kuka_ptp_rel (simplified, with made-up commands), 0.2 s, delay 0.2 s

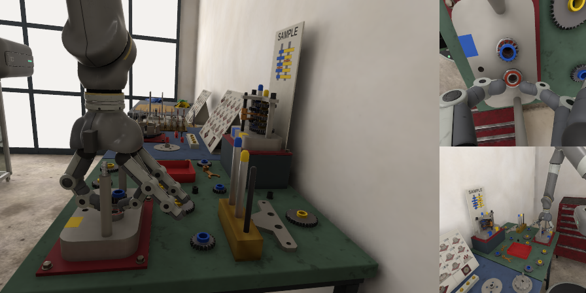R joints 44 40 3 132 -15 7 -8, 351 -248 62, 3 -1 -100, 92 -38 3, 21, tips 0 -23 158, 30 125 157, 0 21 160, -30 125 157. Torso joints 886. Base. Camera 356 -711 300, 37 89 -25, 93 -37 8

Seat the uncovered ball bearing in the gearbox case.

PTP_REL {A1 -0.03, A2 0.21, A3 -0.08, A4 -0.09, A5 0.02, A6 -0.15, A7 0.02}
GRIP(13.5)
SET_thumb({thumb_x 0.0, thumb_y 1.7, thumb_z -1.4})
SET_index({index_x 0.0, index_y -1.7, index_z 1.5})
SET_middle({middle_x 0.0, middle_y -3.0, middle_z -1.9})
SET_ring({ring_x 0.0, ring_y -2.4, ring_z 1.7})
